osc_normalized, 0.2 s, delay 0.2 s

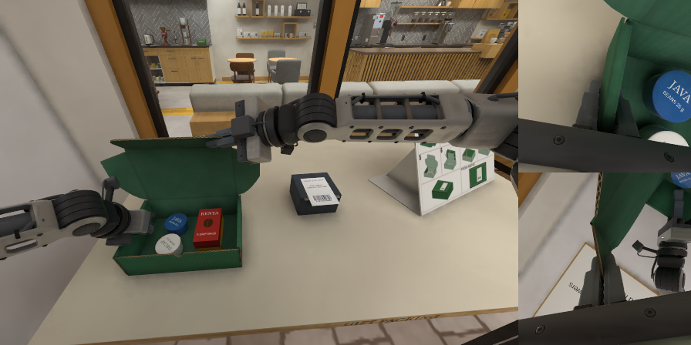R 497 -48 263, 57 74 -35, -66 16 -73, 2. L 521 160 26, 48 -12 -87, -24 -97 0, 13. Base. Head -18 37. Camera 122 -27 452, 76 -25 -60, -31 -95 0

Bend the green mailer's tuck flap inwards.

[-0.025, 0.005, -0.027, -0.052, -0.218, -0.004, 0.99, 0.000, 0.000, 0.000, 0.000, 0.000, 0.000, 0.76, 0.000, 0.000, 0.000, 0.000, 0.000]
